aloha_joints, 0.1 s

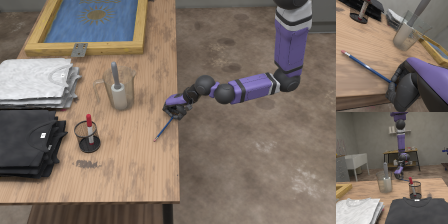R joints 8 -18 116 48 -58 1, 316 -162 851, 11 6 -99, 55 -83 1, 0, tips 18 39 103, 20 53 102, 6 33 82, -8 30 74, -17 30 65. Torso joints 364. Base. Camera 723 707 1879, -28 -64 -72, -90 43 -3
[0.132, -0.306, 2.033, 0.843, -1.020, 0.017, 0.00, 0.018, 0.039, 0.103, 0.020, 0.053, 0.102, 0.006, 0.033, 0.082, -0.008, 0.030, 0.074, -0.017, 0.030, 0.065, 0.364, 0.000, 0.000, 0.000]

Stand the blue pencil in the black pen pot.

[0.079, -0.260, 2.071, 1.023, -1.041, -0.169, 0.00, 0.018, 0.041, 0.101, 0.021, 0.050, 0.100, 0.007, 0.032, 0.078, -0.008, 0.029, 0.070, -0.016, 0.030, 0.062, 0.364, 0.000, 0.000, 0.000]
